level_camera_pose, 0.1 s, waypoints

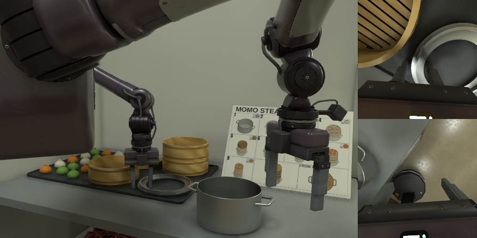R 211 217 574, 0 100 0, 38 0 -93, 110. L -120 380 1047, 0 100 0, 99 0 15, 44. Base. Camera 400, 0 15 99, 100 -1 0
R553554393500600500538500407110 L470595512500600500599500515044 B500500500

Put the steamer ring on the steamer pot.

R553554394500600500538500407110 L470595512500600500599500515004
